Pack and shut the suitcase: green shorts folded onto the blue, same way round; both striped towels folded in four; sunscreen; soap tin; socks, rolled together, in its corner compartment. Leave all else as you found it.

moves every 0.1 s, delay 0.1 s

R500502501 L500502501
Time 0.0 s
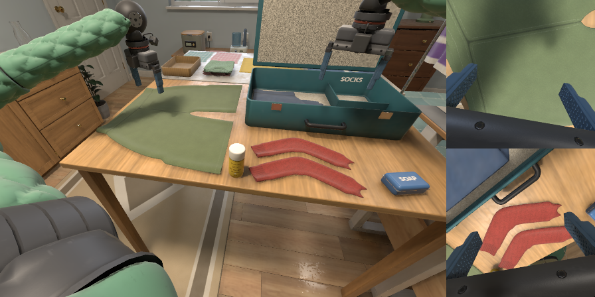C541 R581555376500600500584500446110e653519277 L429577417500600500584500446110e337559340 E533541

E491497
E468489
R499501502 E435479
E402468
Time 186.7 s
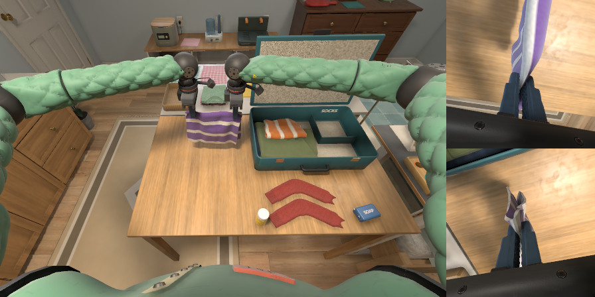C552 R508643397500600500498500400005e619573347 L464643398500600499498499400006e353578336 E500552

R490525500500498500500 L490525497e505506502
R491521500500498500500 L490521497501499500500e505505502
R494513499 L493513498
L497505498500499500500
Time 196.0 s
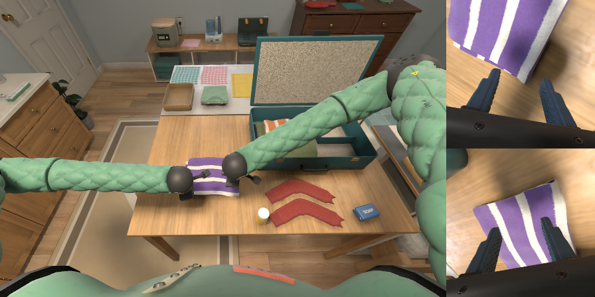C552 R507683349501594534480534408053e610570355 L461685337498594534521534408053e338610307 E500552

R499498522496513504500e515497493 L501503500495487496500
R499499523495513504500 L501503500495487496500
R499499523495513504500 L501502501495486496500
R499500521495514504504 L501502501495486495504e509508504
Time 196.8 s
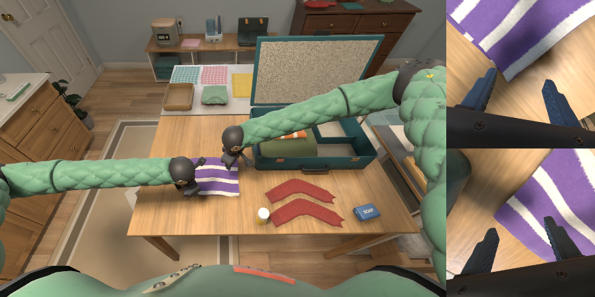C552 R507681366501598519441516421061e615572352 L463686336499598519561516422061e339615304 E500552

R492503512496516502500 L507504502496483498500
R487505512497516502500 L510504503497482498500
R483507510497516502500 L513505504497483498500
R479508509497517501500 L515505505497483498500
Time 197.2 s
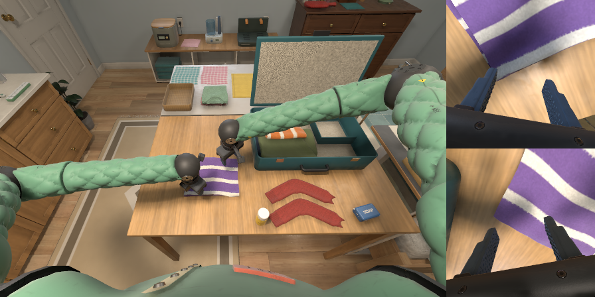C552 R503682371501599513422509438061e613575352 L467687337498599513580509441061e342621304 E500552

R476509510497517501500 L517506506497483498500e527518513
R475511509497516501500 L517507506497483499500
R475511508497515501500e486512503 L518507506497483499500
R477512506497515501500 L517507505497483498500
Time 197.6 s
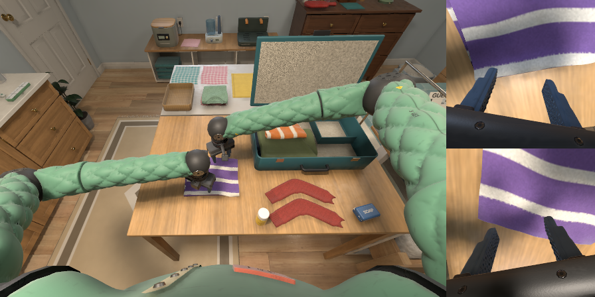C552 R493686375502600508409506459061e604582354 L475689339498600508593505463061e350627307 E500552

R479512505498515502500 L515508505497484498500
R481513505498515502500 L513509503497485498500
R485514505497514501500 L509509504497485499500
R488514503497513501500 L507510503497486499500
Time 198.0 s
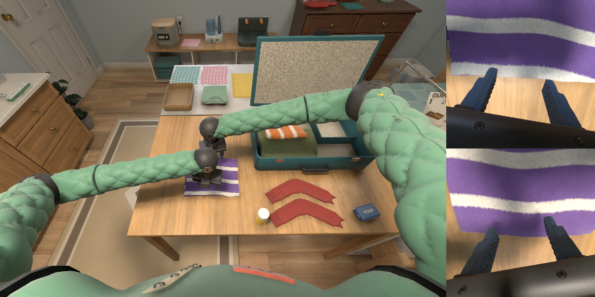C552 R484690377501600503402502480061e596589355 L481692340499600503599502486061e358635307 E500552

R492514501498511501500 L504510503498488499500
R496513502499509501500 L502510501499491499500
R498514501 L500513501499495499500
R499516501500501500500 L499515501
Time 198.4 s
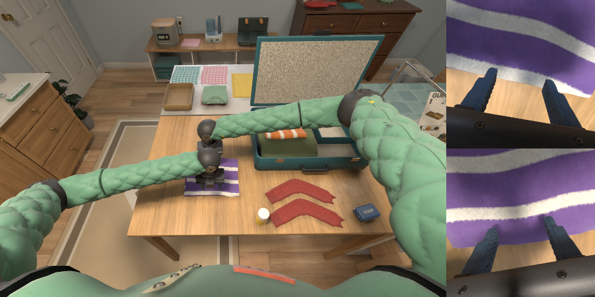C552 R482696377500600500400500496061e593595354 L483696341500600500600500503061e361639305 E500552

R499517502 L499517501
R499517501e504504497 L499517501e508505502
R499515501 L499515501e508504503
R499513501 L499513501e508504502
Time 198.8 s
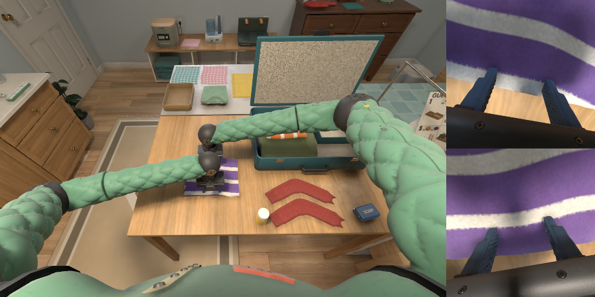C552 R482703377500600500400500496061e591598354 L483703341500600499600500503061e362641303 E500552

L499509500
R500504500
hold
hold
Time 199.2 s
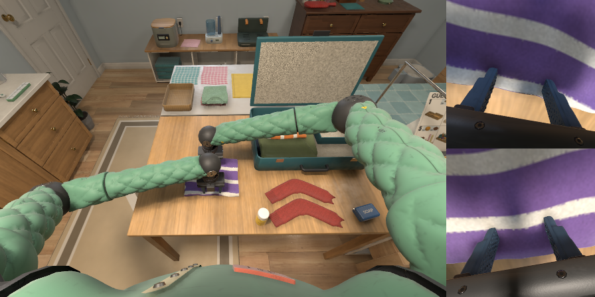C552 R482705378500600501400500496061e591599354 L483704342500600500600500503061e362641304 E500552

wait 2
R499504501500500500490 L498507499500500500490
R499504501500500500490 L498507499500500500490
hold
R500504500499500499504 L498504500500500500504
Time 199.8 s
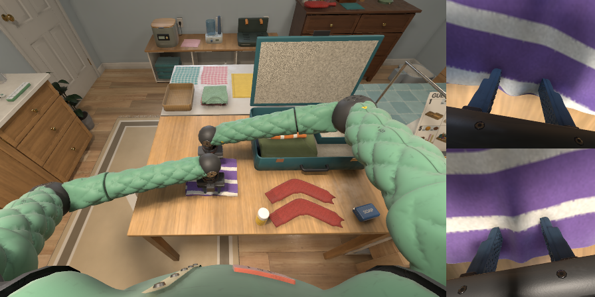C552 R481704378500600501400500496052e591599354 L483704342500600500600500503051e362642304 E500552

hold
hold
R500504500500500500490 L498504500499500500490
R500504500500500500490 L498504500499500500490
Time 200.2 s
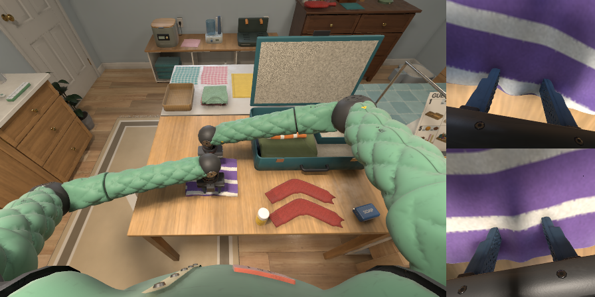C552 R481704377500600500400500496055e591599354 L483704342500600500600500503054e362642303 E500552

L499505500500500500490
L499505500500500500496
L498504500500500500503
R500504501500500500493 L498504500500500500492
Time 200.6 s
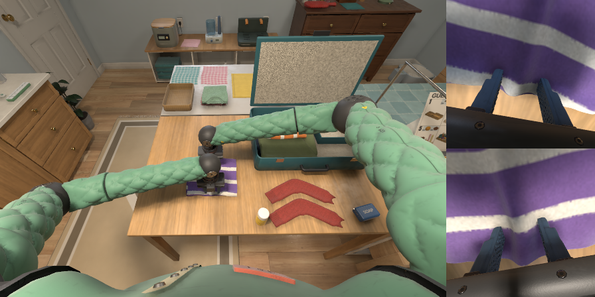C552 R482704377500600500400500496046e591599354 L483704342500600500600500503048e362642303 E500552

L498504500499500500490
hold
L499505500500500500503
R499504501500500499493 L499504500500500500494
